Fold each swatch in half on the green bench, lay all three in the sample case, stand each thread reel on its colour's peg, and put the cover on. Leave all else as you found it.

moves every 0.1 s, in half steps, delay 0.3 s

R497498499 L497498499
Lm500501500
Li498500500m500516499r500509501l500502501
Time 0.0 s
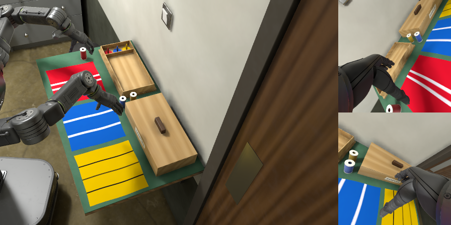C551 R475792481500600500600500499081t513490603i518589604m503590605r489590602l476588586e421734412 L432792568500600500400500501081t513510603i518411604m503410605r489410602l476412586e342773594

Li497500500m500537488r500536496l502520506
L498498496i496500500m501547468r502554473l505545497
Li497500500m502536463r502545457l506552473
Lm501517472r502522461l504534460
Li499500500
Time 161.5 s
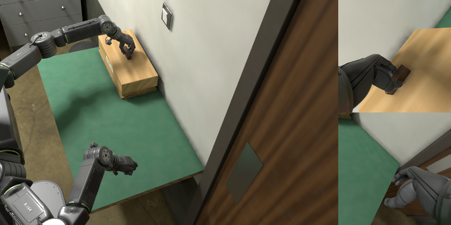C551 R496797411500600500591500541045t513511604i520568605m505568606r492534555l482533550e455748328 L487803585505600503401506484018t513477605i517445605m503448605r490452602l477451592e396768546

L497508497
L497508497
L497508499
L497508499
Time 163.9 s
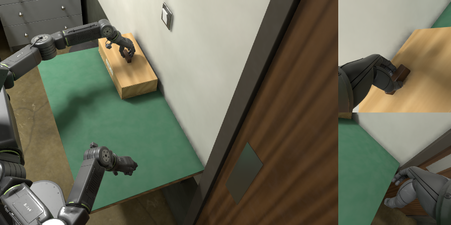C551 R496797411500600500591500541045t513511604i520568605m505568606r492534555l482533550e455748328 L487809585505600503401506484021t513479605i517443606m503447605r489451602l477450592e396771546

L480422489t500512500i500487500m500487500r501485500l500482500
L453422476m500487500l500486500
L421434462r500490500l501491500
L395448451i500499500r499493500l501496500
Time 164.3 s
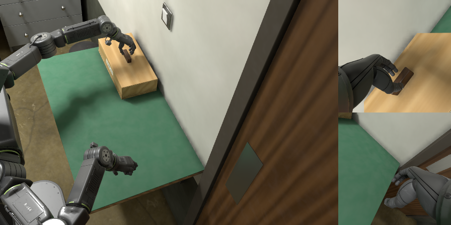C551 R496797411500600500591500541045t513511604i520568605m505568606r492534555l482533550e455748328 L486800584505600503401506484037t513486605i517435606m503437605r490441602l476439592e395767547

L383458445m500499500l500496500e369494534
L396468449e386490518
L417474457i500500499
L446484471
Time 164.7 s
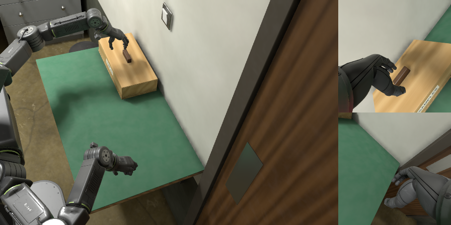C551 R496797411500600500591500541045t513511604i520568605m505568606r492534555l482533550e455748328 L473791579506600504402506484050t513492604i517429606m503429605r490431603l477429592e381766552

hold
L489498494
hold
hold
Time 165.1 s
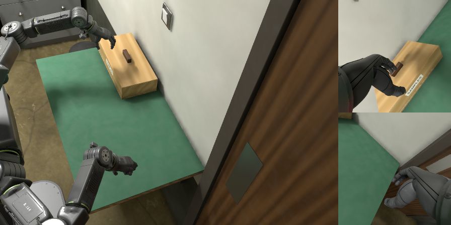C551 R496797411500600500591500541045t513511604i520568605m505568606r492534555l482533550e455748328 L459786572506600504401506484050t513492604i518430605m503429605r489429603l477427592e363764555

hold
hold
hold
L500500500
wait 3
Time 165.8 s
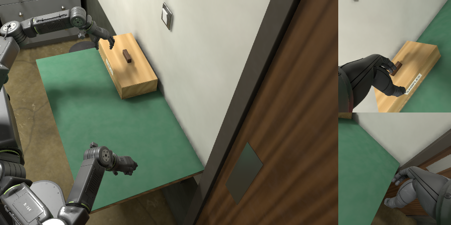C551 R496797411500600500591500541045t513511604i520568605m505568606r492534555l482533550e455748328 L459787572505600503401506484050t513492604i518429605m503429605r489429603l477427592e363764555

L499498498
hold
hold
hold
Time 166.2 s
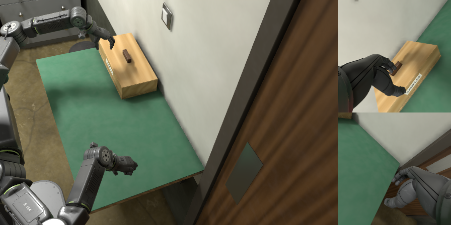C551 R496797411500600500591500541045t513511604i520568605m505568606r492534555l482533550e455748328 L459787572505600503401506484050t513492604i518429605m503429605r489429603l476427592e363764555

hold
hold
hold
hold
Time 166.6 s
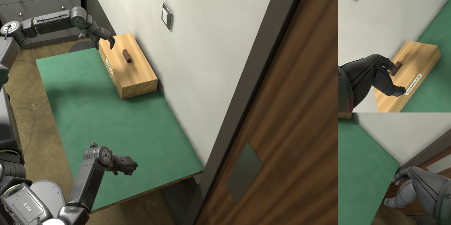C551 R496797411500600500591500541045t513511604i520568605m505568606r492534555l482533550e455748328 L459787572505600503401506484050t513492604i518429605m503429605r489429603l476427592e364764555

done
